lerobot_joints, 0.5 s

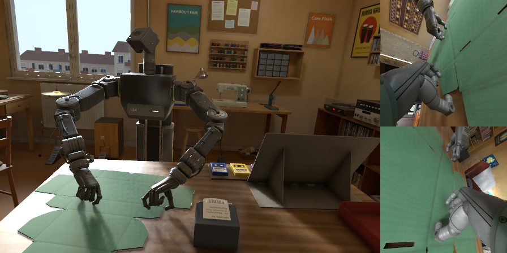R joints 76 18 -95 55 93 -36 -37, 673 -55 1, 22 -9 -97, 42 91 1, 30, tips 12 10 91, 13 69 91, 5 37 62, -9 33 55, -18 33 50. L joints 69 36 -82 56 116 -36 -77, 685 190 9, 37 -2 -93, -34 93 -15, 30, tips 13 -10 91, 13 -69 91, 5 -37 62, -8 -34 55, -18 -33 50. Torso joints 653. Base. Camera 1424 346 494, -96 -8 -25, -10 99 6
{"right_j1.pos": 75.8, "right_j2.pos": 18.3, "right_j3.pos": -94.5, "right_j4.pos": 55.5, "right_j5.pos": 93.1, "right_j6.pos": -36.2, "right_j7.pos": -37.3, "right_grip.pos": 37, "right_thumb_x.pos": 12.2, "right_thumb_y.pos": 10.4, "right_thumb_z.pos": 90.5, "right_index_x.pos": 12.9, "right_index_y.pos": 68.5, "right_index_z.pos": 90.8, "right_middle_x.pos": 5.1, "right_middle_y.pos": 36.9, "right_middle_z.pos": 62.4, "right_ring_x.pos": -8.6, "right_ring_y.pos": 33.4, "right_ring_z.pos": 55.4, "right_little_x.pos": -17.6, "right_little_y.pos": 32.7, "right_little_z.pos": 50.3, "left_j1.pos": 68.6, "left_j2.pos": 35.7, "left_j3.pos": -82.3, "left_j4.pos": 56.4, "left_j5.pos": 115.6, "left_j6.pos": -36.2, "left_j7.pos": -77.1, "left_grip.pos": 38, "left_thumb_x.pos": 13.3, "left_thumb_y.pos": -9.8, "left_thumb_z.pos": 90.8, "left_index_x.pos": 12.8, "left_index_y.pos": -68.8, "left_index_z.pos": 91.4, "left_middle_x.pos": 5.1, "left_middle_y.pos": -36.6, "left_middle_z.pos": 62.2, "left_ring_x.pos": -8.3, "left_ring_y.pos": -33.9, "left_ring_z.pos": 55.2, "left_little_x.pos": -17.9, "left_little_y.pos": -32.7, "left_little_z.pos": 50.0, "t1.pos": 652.6, "forward.pos": 0.0, "left.pos": 0.0, "turn_left.pos": 0.0}

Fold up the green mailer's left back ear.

{"right_j1.pos": 74.9, "right_j2.pos": 17.8, "right_j3.pos": -94.2, "right_j4.pos": 54.2, "right_j5.pos": 93.7, "right_j6.pos": -35.8, "right_j7.pos": -38.8, "right_grip.pos": 39, "right_thumb_x.pos": 14.2, "right_thumb_y.pos": 8.4, "right_thumb_z.pos": 90.5, "right_index_x.pos": 12.8, "right_index_y.pos": 68.3, "right_index_z.pos": 91.3, "right_middle_x.pos": 5.1, "right_middle_y.pos": 36.9, "right_middle_z.pos": 62.3, "right_ring_x.pos": -8.6, "right_ring_y.pos": 33.4, "right_ring_z.pos": 55.2, "right_little_x.pos": -17.7, "right_little_y.pos": 32.7, "right_little_z.pos": 50.0, "left_j1.pos": 68.3, "left_j2.pos": 34.4, "left_j3.pos": -83.1, "left_j4.pos": 55.5, "left_j5.pos": 115.9, "left_j6.pos": -35.2, "left_j7.pos": -77.2, "left_grip.pos": 38, "left_thumb_x.pos": 13.3, "left_thumb_y.pos": -9.8, "left_thumb_z.pos": 90.8, "left_index_x.pos": 12.8, "left_index_y.pos": -68.6, "left_index_z.pos": 91.6, "left_middle_x.pos": 5.1, "left_middle_y.pos": -36.4, "left_middle_z.pos": 62.3, "left_ring_x.pos": -8.4, "left_ring_y.pos": -33.8, "left_ring_z.pos": 54.6, "left_little_x.pos": -17.4, "left_little_y.pos": -32.7, "left_little_z.pos": 49.9, "t1.pos": 652.8, "forward.pos": -0.1, "left.pos": 0.0, "turn_left.pos": 0.0}
